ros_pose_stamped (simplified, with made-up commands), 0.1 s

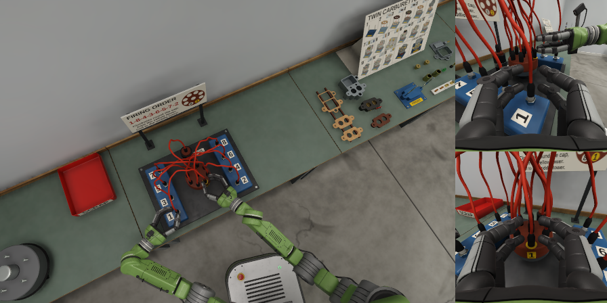R 628 216 160, 79 60 -17, 60 -80 0, 24, tips 19 -20 147, 18 20 147, -18 20 147, -18 -20 147. L 527 386 135, 64 -77 -9, -77 -64 0, 24, tips 18 20 147, 18 -20 147, -18 -20 147, -18 20 147. Base. Camera 355 220 1354, 31 -10 -95, -22 -98 3
right_pose: {position: {x: 0.6277, y: 0.2156, z: 0.1596}, orientation: {x: -0.726, y: -0.243, z: -0.610, w: 0.206}}
right_gripper: {position: 0.0243}
right_thumb: {thumb_x: 0.0186, thumb_y: -0.0203, thumb_z: 0.1468}
right_index: {index_x: 0.0184, index_y: 0.0199, index_z: 0.1466}
right_middle: {middle_x: -0.0184, middle_y: 0.0197, middle_z: 0.1466}
right_ring: {ring_x: -0.0184, ring_y: -0.0202, ring_z: 0.1469}
left_pose: {position: {x: 0.5272, y: 0.3859, z: 0.1348}, orientation: {x: 0.667, y: -0.313, z: 0.612, w: 0.287}}
left_gripper: {position: 0.0244}
left_thumb: {thumb_x: 0.0183, thumb_y: 0.0202, thumb_z: 0.1465}
left_index: {index_x: 0.0184, index_y: -0.0202, index_z: 0.1467}
left_middle: {middle_x: -0.0184, middle_y: -0.0201, middle_z: 0.1469}
left_ring: {ring_x: -0.0184, ring_y: 0.0200, ring_z: 0.1469}
base: {forward: 0.0000, left: 0.0000, turn_left: 0.000}

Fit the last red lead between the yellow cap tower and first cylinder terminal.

right_pose: {position: {x: 0.6082, y: 0.2015, z: 0.1662}, orientation: {x: -0.725, y: -0.243, z: -0.610, w: 0.206}}
right_gripper: {position: 0.0224}
right_thumb: {thumb_x: 0.0186, thumb_y: -0.0193, thumb_z: 0.1466}
right_index: {index_x: 0.0184, index_y: 0.0194, index_z: 0.1465}
right_middle: {middle_x: -0.0184, middle_y: 0.0191, middle_z: 0.1464}
right_ring: {ring_x: -0.0184, ring_y: -0.0200, ring_z: 0.1468}
left_pose: {position: {x: 0.5130, y: 0.4026, z: 0.1420}, orientation: {x: 0.668, y: -0.313, z: 0.611, w: 0.287}}
left_gripper: {position: 0.0229}
left_thumb: {thumb_x: 0.0183, thumb_y: 0.0200, thumb_z: 0.1465}
left_index: {index_x: 0.0184, index_y: -0.0193, index_z: 0.1465}
left_middle: {middle_x: -0.0184, middle_y: -0.0194, middle_z: 0.1468}
left_ring: {ring_x: -0.0184, ring_y: 0.0194, ring_z: 0.1468}
base: {forward: 0.0000, left: 0.0001, turn_left: 0.000}
